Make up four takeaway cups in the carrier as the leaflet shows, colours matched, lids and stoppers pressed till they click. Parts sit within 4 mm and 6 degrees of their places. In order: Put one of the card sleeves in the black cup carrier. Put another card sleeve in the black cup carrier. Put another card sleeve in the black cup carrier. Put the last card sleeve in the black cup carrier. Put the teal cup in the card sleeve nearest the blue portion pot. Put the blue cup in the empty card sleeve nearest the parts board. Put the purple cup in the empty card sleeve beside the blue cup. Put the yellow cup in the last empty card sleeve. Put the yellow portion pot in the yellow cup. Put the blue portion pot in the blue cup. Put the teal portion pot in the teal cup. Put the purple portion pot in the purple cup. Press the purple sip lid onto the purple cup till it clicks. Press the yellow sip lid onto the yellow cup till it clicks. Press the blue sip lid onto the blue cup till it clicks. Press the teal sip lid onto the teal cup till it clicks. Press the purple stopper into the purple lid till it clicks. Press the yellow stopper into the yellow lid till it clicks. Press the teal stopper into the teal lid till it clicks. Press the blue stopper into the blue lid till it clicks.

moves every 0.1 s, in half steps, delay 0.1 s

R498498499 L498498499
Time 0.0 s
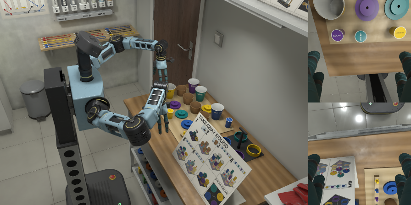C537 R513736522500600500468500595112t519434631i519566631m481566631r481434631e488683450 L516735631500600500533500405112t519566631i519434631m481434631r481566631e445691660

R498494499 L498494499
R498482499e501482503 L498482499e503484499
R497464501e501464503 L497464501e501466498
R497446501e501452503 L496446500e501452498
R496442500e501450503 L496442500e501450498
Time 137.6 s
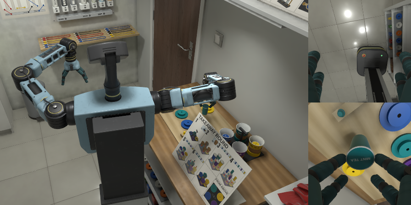C537 R593756589505598521403500523039t519474631i519529631m481525631r481473631e586672507 L391714587500600500597500523112t519566631i519434631m481434631r481566631e355670520

R616484424500528500500
R616484424500528500500
R616482424500526500500
R615482426498524499500
R617482426498522499500
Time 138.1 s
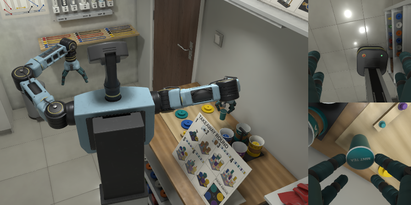C537 R616753575508598520409499540039t519474631i519529631m481525631r481473631e585667500 L391714587500600500597500523112t519566631i519434631m481434631r481566631e355670520

R614486428499522497500e501510484
R609488430501520498500
R589492440501516498500
R567494454
R538496471499506497500
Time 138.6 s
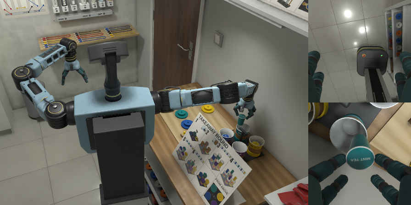C537 R640751560510598518416499553039t519474631i519529631m481525631r481473631e586669497 L391714587500600500597500523112t519566631i519434631m481434631r481566631e355670520

R517496487
hold
hold
hold
hold
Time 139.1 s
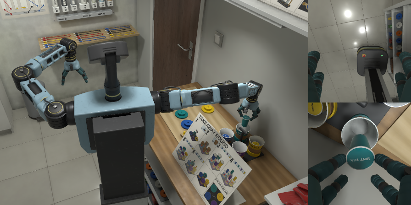C537 R642751558512598517416500555039t519474631i519529631m481525631r481473631e586670497 L391714587500600500597500523112t519566631i519434631m481434631r481566631e355670520

hold
R497498497
hold
hold
hold
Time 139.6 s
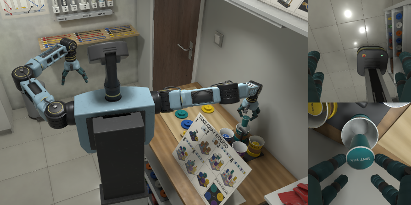C537 R642751558512598517416500555039t519474631i519529631m481525631r481473631e586670497 L391714587500600500597500523112t519566631i519434631m481434631r481566631e355670520

R499512497
R499530497
R499550497
R499560497
R498562499
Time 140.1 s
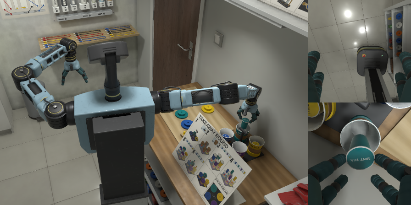C537 R642757558511598517416500555039t519474631i519529631m481525631r481473631e586671498 L391714587500600500597500523112t519566631i519434631m481434631r481566631e355670520

R499556497500500500500
R497544497
R497532497
R497518497
hold
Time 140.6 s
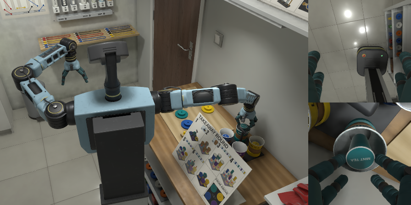C537 R642768558511598517416500555039t519474631i519529631m481525631r481473631e587676502 L391714587500600500597500523112t519566631i519434631m481434631r481566631e355670520

hold
hold
Ri500498500
Rt500501500i500499500
Rt500499500i500501500m500501500r500499500
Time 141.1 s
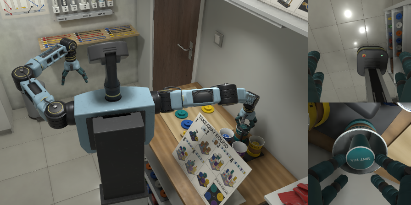C537 R642768558511598517416500555039t519474631i519529631m481525631r481473631e587676503 L391714587500600500597500523112t519566631i519434631m481434631r481566631e355670520

Rt500497500i500503500m500503500r500497500
hold
Rt500498500i500501500m500503500
Ri500499500
Rt500499500
R499496497m500501500
R499490497
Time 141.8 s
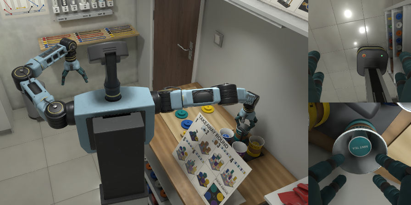C537 R642768558511598517416500555044t519470631i519531631m481529631r481471631e587676503 L391714587500600500597500523112t519566631i519434631m481434631r481566631e355670520

R499480497
R499470497
R499468497
R498474499
hold
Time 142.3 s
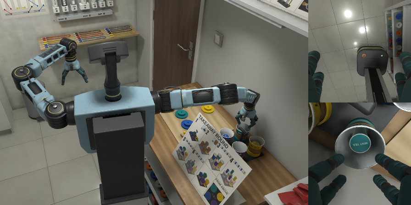C537 R642764558511598517416500555044t519470631i519530631m481529631r481470631e587674501 L391714587500600500597500523112t519566631i519434631m481434631r481566631e355670520

hold
hold
R477500511500496500500t500494500i500506500m500507500r500494500
R455500527500490500500t500482500i500518500m500519500r500482500e498494495
R425502546500484500500t500479500i500521500m500522500r500478500e499494497
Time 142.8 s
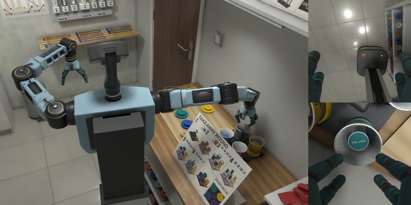C537 R641763559511598517416500554050t519467631i519533631m481533631r481468631e587674501 L391714587500600500597500523112t519566631i519434631m481434631r481566631e355670520

R406502558502478501500m500517500
R392502566502474501500
R389502569500470500500i500504500
R386504570500468500500t500499500
R386506572500466500500
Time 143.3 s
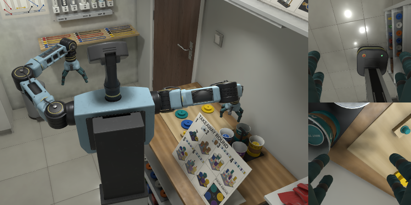C537 R620764573509598519408501538088t519448631i519552631m481552631r481448631e586672502 L391714587500600500597500523112t519566631i519434631m481434631r481566631e355670520

R386508572501464503500
R388506571501462503500
R388506571501462503500
R386506571502460501500
R386508571502460501500
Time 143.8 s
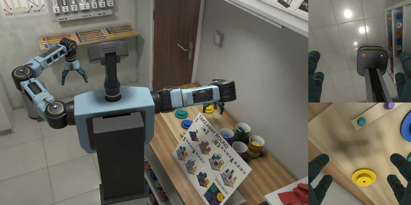C537 R594766590502598520400500509089t519448631i519553631m481552631r481448631e586677511 L391714587500600500597500523112t519566631i519434631m481434631r481566631e355670520

R386508571500460500500
R388506571500462500500
R388506571502462501500
R386506570502464501500
R386506571502464501500
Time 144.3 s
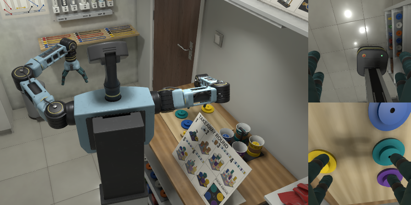C537 R572767605496598520402500482089t519448631i519553631m481552631r481448631e584685521 L391714587500600500597500523112t519566631i519434631m481434631r481566631e355670520

R386506572502466501500e458554577
R388508571502468501500e451548580
R389506569503472499500
R397506566503476499500
R411504554501482498500
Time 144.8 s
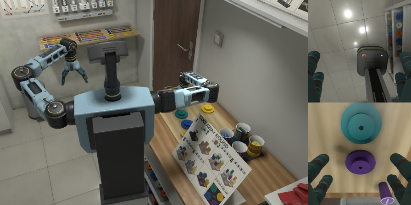C537 R548770620491598519409500459089t519448631i519553631m481552631r481448631e576696537 L391714587500600500597500523112t519566631i519434631m481434631r481566631e355670520

R433502540502486501500
R460500522
hold
hold
hold
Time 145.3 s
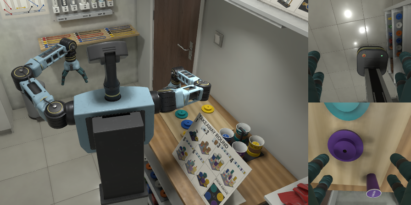C537 R537770628490598518412500452089t519448631i519553631m481552631r481448631e567701546 L391714587500600500597500523112t519566631i519434631m481434631r481566631e355670520

hold
B501500500
B507504500
B518510500
B530518500
B539523500
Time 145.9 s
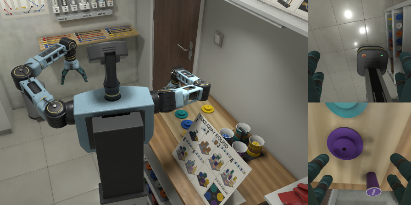C537 R535770629489598519412500452089t519448631i519553631m481552631r481448631e565701549 L390713588500600500597500523112t519566631i519434631m481434631r481566631e353670522

R492500504499500497500 B545526500
B547527500
B543525500
B535521500
B525514500
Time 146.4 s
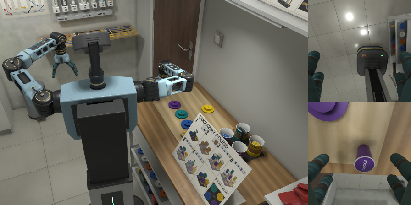C537 R516770650491598518412500452089t519448631i519553631m481552631r481448631e547701567 L370715609500600499597500523112t519566631i519434631m481434631r481566631e335670541

B513507500
hold
hold
hold
hold
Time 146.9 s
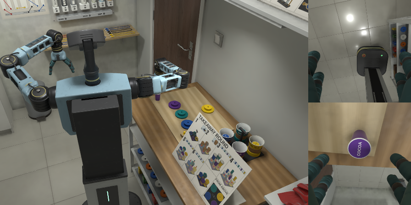C537 R512770654490598518412500452089t519448631i519553631m481552631r481448631e542701573 L366714613500600500597500523112t519566631i519434631m481434631r481566631e330670546

hold
hold
hold
hold
hold
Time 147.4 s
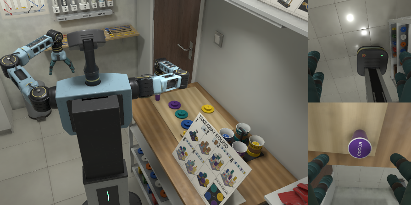C537 R511770655490598518412500452089t519448631i519553631m481552631r481448631e542701573 L366714614500600500597500523112t519566631i519434631m481434631r481566631e330670546

hold
hold
R496518499t500509500i500491500m500490500r500510500
R496536499t500512500i500488500m500488500r500513500
R496544499t500511500i500489500m500488500r500512500
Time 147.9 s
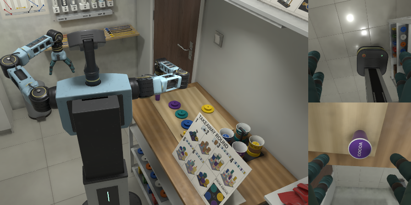C537 R511772654490598518412500452080t519452631i519549631m481548631r481452631e541702573 L366714614500600500597500523112t519566631i519434631m481434631r481566631e330670546

R499536497t500511500i500489500m500488500r500512500
R499520497t500512500i500488500m500488500r500512500
Rt500512500i500488500m500488500r500512500
Rt500511500i500488500m500488500r500511500
Rt500505500i500495500m500495500r500505500
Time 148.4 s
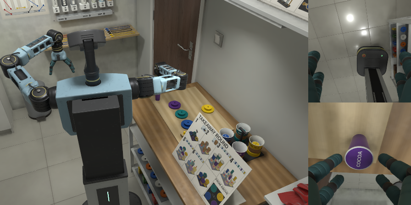C537 R511778655490598518412500452048t519469631i519533631m481532631r481468631e540704574 L366714614500600500597500523112t519566631i519434631m481434631r481566631e330670546

Rt500504500i500494500m500495500r500505500
R501494498t500501499i500498499m500499499r500501499
R501474496
R507448492r500499500
R529430472500504500500
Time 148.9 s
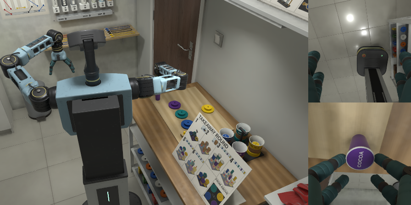C537 R512776655490598518412500452039t519474631i519529631m481526630r481475630e541702573 L366714614500600500597500523112t519566631i519434631m481434631r481566631e330670546

R553428451500508500500
R578444428499512502500
R591462415499514502500
R598478407497516501500
R601482406497516501500
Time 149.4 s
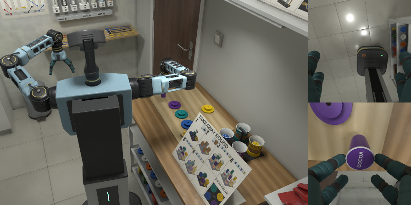C537 R523764644491598520409500458039t519474631i519529631m481526630r481474631e552695562 L366714614500600500597500523112t519566631i519434631m481434631r481566631e330670546

R599484403497518501500
R598484403497520501500
R596484400497520501500
R596484400497522501500
R596482400500522500500e506442415
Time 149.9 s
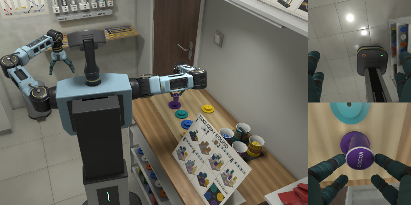C537 R544761624493598520405500470039t519474631i519529631m481526630r481474631e560680542 L366714614500600500597500523112t519566631i519434631m481434631r481566631e330670547

R595484398498524499500
R591484396497524501500
R589484396497524501500
R589482396499524502500
R589482396500524500500e483470428
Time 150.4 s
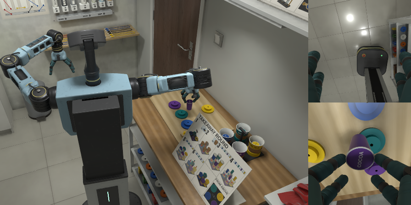C537 R567758601496598521401499489039t519474631i519529631m481526630r481474631e560666521 L366714614500600500597500523112t519566631i519434631m481434631r481566631e330670547

R588482395498524499500e482480430
R586484394498524499500
R584484392498524499500
R583484391500524500500
R583484391500522500500
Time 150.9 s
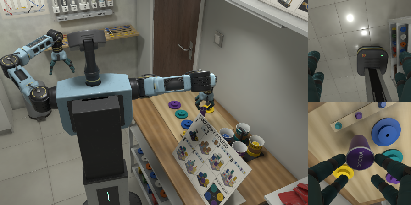C537 R584755581500598521400499505039t519474631i519529631m481526630r481474631e556663509 L366714614500600500597500523112t519566631i519434631m481434631r481566631e330670547

R581484390499522502500e482506449
R579486388497522501500e484512454
R578488387498522499500
R578492387498522499500
R576494387500520500500
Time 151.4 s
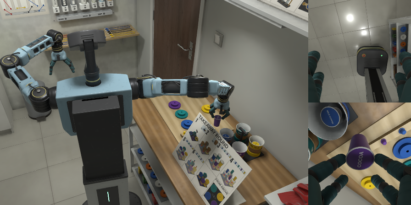C537 R602752557502598521402498522039t519474631i519529631m481526630r481474631e552664497 L366714614500600500597500523112t519566631i519434631m481434631r481566631e330670547

R574496384500520500500
R573496383498518499500
R572496385498516499500e500532487
R567496392498514499500e505538493
R555496409499512497500
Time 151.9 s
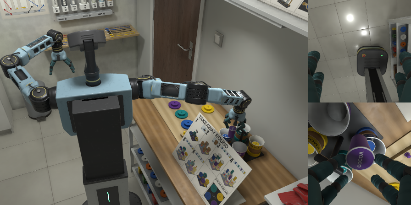C537 R620751531504598520407497536039t519474631i519529631m481526630r481474631e551671492 L366714614500600500597500523112t519566631i519434631m481434631r481566631e330670547

R540498429499510497500
R523498457
R509498480
hold
hold
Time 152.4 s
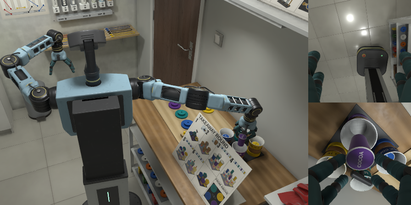C537 R627751519506598520409497541039t519474631i519529631m481526630r481474631e552674492 L366714613500600500597500523112t519566631i519434631m481434631r481566631e330670547

hold
hold
R498514499t500501500
R498532499
R498552499
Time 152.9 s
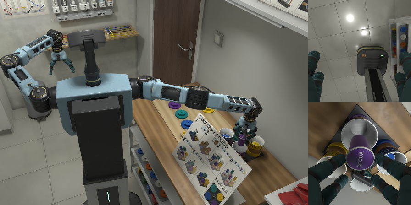C537 R627751519506598519409498541039t519474631i519529631m481526630r481474631e552674492 L366714614500600500597500523112t519566631i519434631m481434631r481566631e330670547

R499562497
R499562497
R498556499
R499544497
R497532497
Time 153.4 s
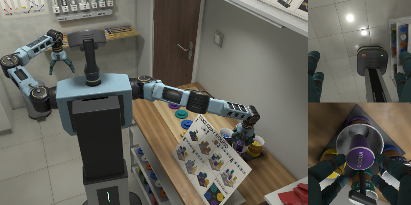C537 R627765519506598519409498541039t519473631i519529631m481526630r481474631e554682495 L366714614500600500597500523112t519566631i519434631m481434631r481566631e330670547

R497518497
hold
hold
hold
hold
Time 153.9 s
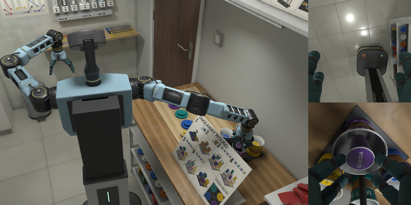C537 R627768519506598519409498541039t519473631i519529631m481526630r481474631e554684495 L366714614500600500597500523112t519566631i519434631m481434631r481566631e330670547

Rt500501500i500499500
Rt500499500i500501500m500501500r500499500
Rt500497500i500503500m500503500r500497500
hold
Ri500501500
